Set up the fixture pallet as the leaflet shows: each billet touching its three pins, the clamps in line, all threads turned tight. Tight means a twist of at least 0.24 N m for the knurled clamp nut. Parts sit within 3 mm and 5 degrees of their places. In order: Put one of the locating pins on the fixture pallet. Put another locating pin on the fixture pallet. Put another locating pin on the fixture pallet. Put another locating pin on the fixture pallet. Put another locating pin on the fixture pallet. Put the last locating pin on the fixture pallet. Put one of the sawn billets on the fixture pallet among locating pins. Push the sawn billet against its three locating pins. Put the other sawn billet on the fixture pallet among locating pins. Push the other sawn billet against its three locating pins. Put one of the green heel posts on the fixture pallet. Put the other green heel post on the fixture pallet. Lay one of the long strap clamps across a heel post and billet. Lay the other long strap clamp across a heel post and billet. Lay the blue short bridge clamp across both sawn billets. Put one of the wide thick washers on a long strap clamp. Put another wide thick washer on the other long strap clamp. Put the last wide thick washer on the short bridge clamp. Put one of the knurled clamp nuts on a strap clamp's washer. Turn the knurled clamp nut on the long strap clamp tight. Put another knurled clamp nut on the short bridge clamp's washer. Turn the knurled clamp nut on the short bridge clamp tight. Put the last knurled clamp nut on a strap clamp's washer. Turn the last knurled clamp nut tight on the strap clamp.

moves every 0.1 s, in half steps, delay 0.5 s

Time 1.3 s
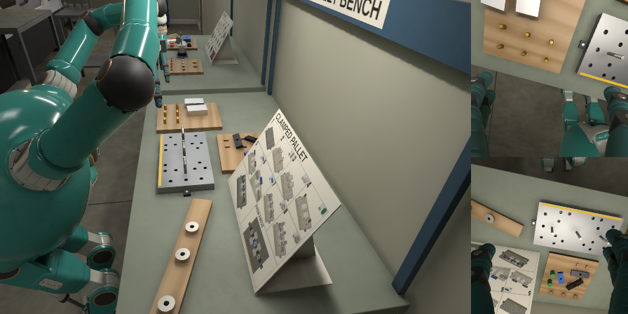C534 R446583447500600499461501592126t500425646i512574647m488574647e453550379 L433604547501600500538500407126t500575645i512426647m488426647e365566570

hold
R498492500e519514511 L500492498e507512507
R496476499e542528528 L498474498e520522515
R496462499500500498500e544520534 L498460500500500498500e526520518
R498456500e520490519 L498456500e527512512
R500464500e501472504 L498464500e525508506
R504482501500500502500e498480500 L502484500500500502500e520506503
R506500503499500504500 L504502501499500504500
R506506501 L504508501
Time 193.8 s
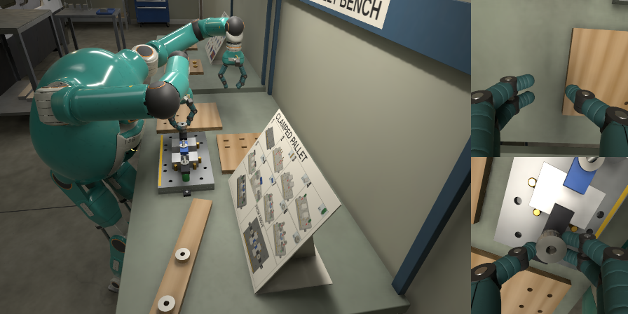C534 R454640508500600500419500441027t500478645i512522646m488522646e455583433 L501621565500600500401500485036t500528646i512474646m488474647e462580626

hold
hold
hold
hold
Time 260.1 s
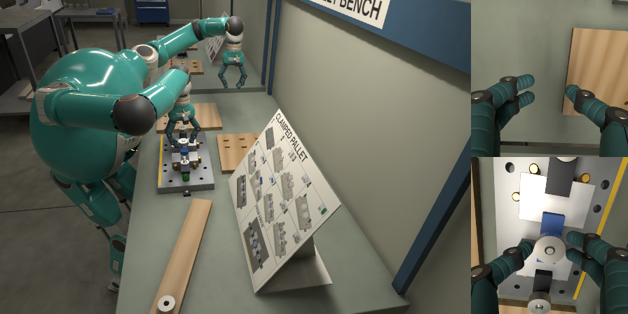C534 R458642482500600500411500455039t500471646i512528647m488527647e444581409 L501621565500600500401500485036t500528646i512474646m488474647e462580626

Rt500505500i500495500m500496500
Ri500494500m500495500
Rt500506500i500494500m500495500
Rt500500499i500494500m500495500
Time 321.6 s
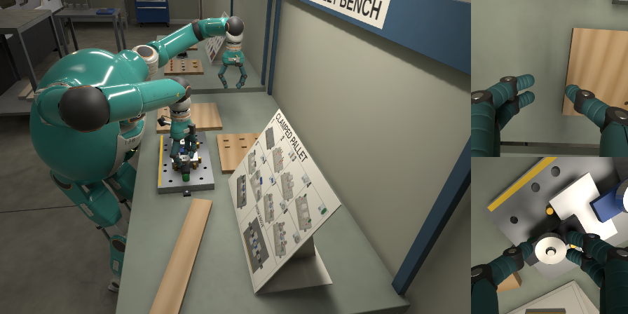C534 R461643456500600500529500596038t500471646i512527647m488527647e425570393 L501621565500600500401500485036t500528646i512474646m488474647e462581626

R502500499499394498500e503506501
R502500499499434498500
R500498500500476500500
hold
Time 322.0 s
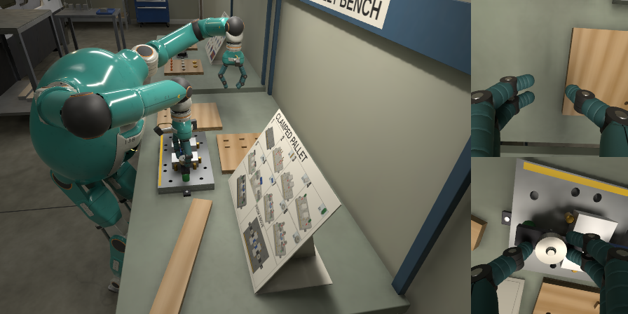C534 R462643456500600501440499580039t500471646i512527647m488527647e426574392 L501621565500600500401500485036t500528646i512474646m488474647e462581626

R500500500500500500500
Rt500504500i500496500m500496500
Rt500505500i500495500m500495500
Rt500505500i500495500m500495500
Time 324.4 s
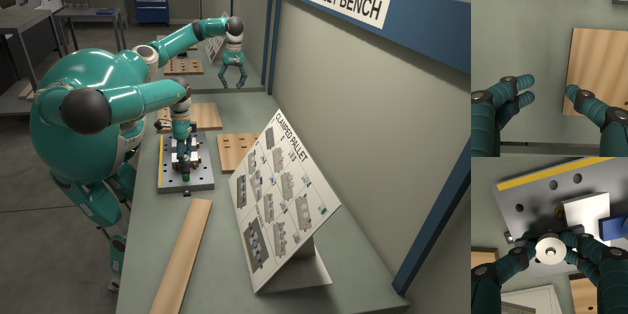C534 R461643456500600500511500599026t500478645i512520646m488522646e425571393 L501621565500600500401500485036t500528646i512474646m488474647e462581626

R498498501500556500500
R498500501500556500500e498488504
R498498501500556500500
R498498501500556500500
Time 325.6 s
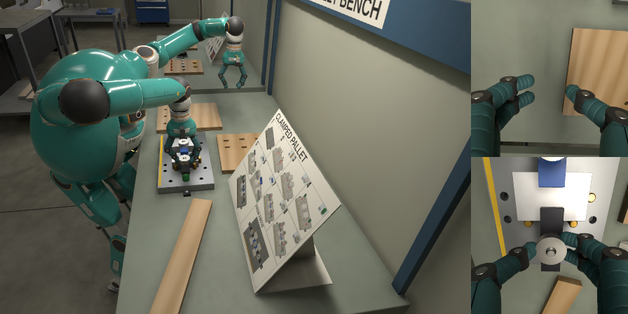C534 R461643457500600500599500517026t500478645i512520646m488522646e425567395 L501621565500600500401500485036t500528646i512474646m488474647e462581626

R499500498500520500500
R500500500500500500500
hold
hold
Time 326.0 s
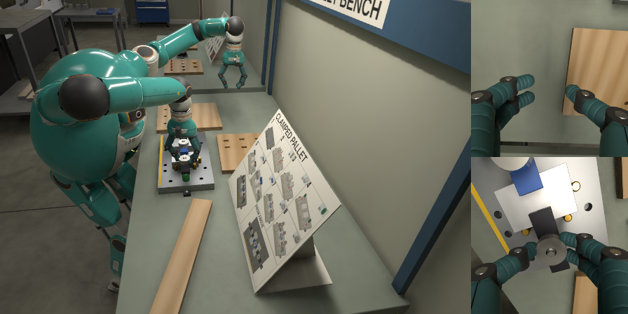C534 R461643457500600500599500485025t500479645i512519646m488523646e425565395 L501621565500600500401500485036t500528646i512474646m488474647e462581626

hold
hold
Rt500520492i500486495
Rt500510497i500493498m500490498
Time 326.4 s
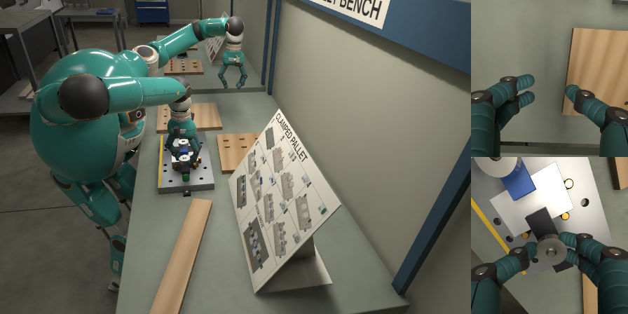C534 R461643457500600500598500480025t500479645i512519646m488523646e425565395 L501621565500600500401500485036t500528646i512474646m488474647e462581626

Rt500499500i500500501m500500501
Rt500498500i500502500m500502500
Rt500498500i500503500m500502500
Rt500497499i500503499m500503499
Rt500491500i500511500m500508500
Rt500483501i500519500m500516500
Rt500477501i500524500m500522500
Rt500475500i500526500m500526500
Rt500476500i500524500m500523500
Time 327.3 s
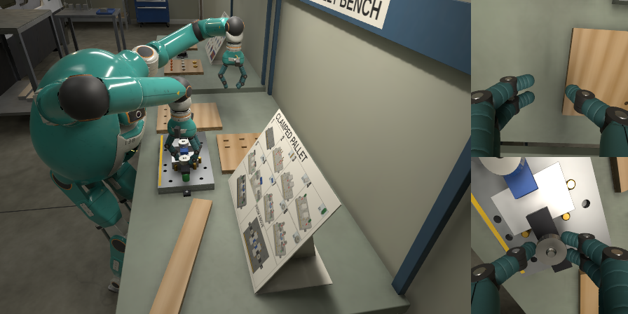C534 R461643457500600500598500480031t500476645i512522647m488526647e425565395 L501621565500600500401500485036t500528646i512474646m488474647e462581626

Rm500514499
hold
hold
Rm500501500
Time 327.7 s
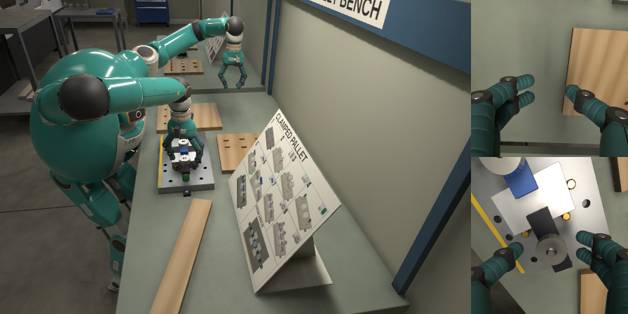C534 R461643457500600500598500479071t500456646i512543647m488544647e425565395 L501621565500600500401500485036t500528646i512474646m488474647e462581626

hold
hold
R500488500
R500468500
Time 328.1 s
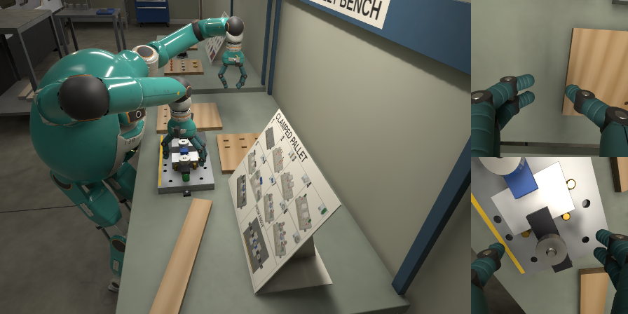C534 R461643457500600501598500479109t500437646i512562647m488562647e425565395 L501621565500600500401500485036t500528646i512474646m488474647e462581626

R495452510500480500500
R487446529500450500500
R483444545500428500500e510476524
R480448555500418500500e517476532
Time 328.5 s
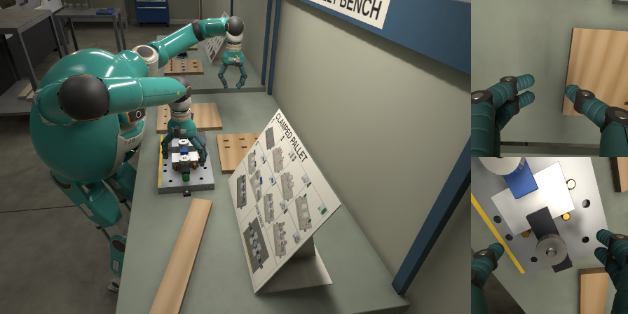C534 R461643457500600500598500479110t500436646i512563647m488563647e425565395 L501621565500600500401500485036t500528646i512474646m488474647e462581626

R477452561500414500500e524482535
R475454562498414501500e528484537
R475456562500414500500e527486540
R475456562500414500500e528488541
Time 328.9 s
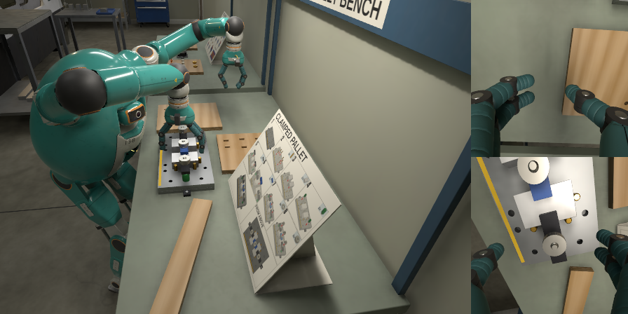C534 R460633461500600501600500504110t500436646i512563647m488563647e424562396 L501621565500600500401500485036t500528646i512474646m488474647e462581626

R479464553500426500500e527494540
R484476543500442500500e519492531
R490490525500464500500e511496517
Re505500509
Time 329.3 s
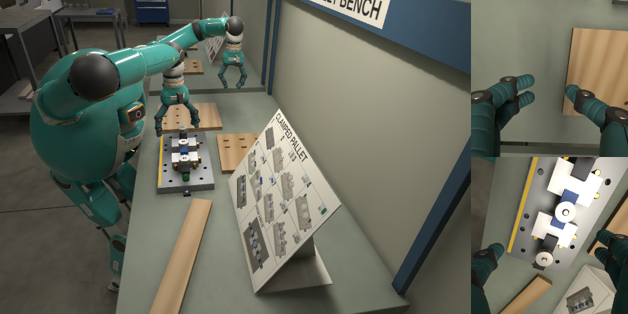C534 R454621476500600500573500568110t500436646i512563647m488563647e430557406 L501621565500600500401500485036t500528646i512474646m488474647e462581626

hold
hold
R500500500
hold
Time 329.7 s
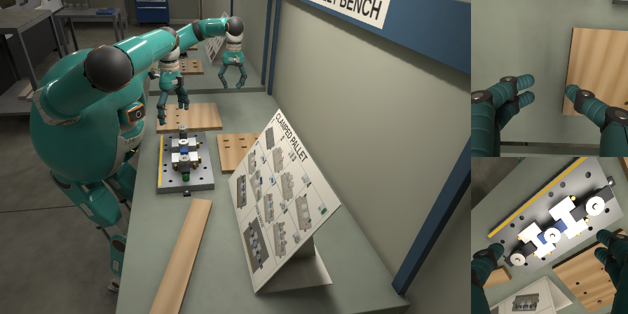C534 R451616484500600500539500592110t500436646i512563647m488563647e434555412 L501621565500600500401500485036t500528646i512474646m488474647e462581626

hold
hold
hold
hold
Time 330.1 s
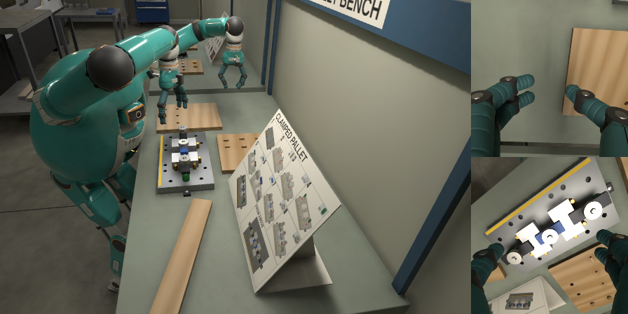C534 R450616485500600500536500593110t500436646i512563647m488563647e434555412 L501621565500600500401500485036t500528646i512474646m488474647e462581626

hold
hold
hold
hold
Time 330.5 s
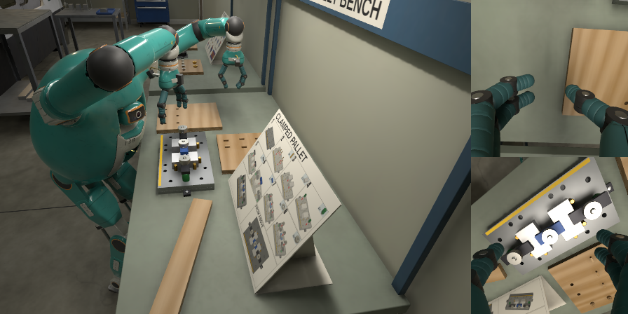C534 R450616485500600500536500593110t500436646i512563647m488563647e434555412 L501621565500600500401500485036t500528646i512474646m488474647e462581626

hold
hold
hold
hold
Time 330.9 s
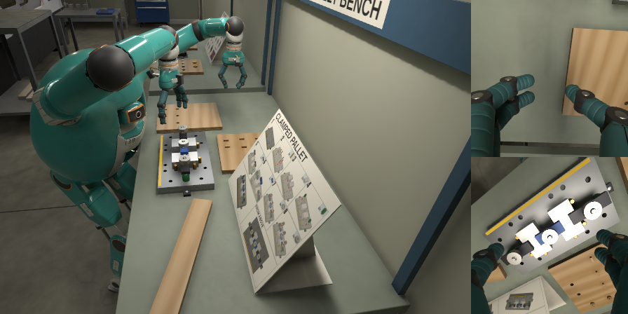C534 R450616485500600500536500593110t500436646i512563647m488563647e434555412 L501621565500600500401500485036t500528646i512474646m488474647e462581626

done
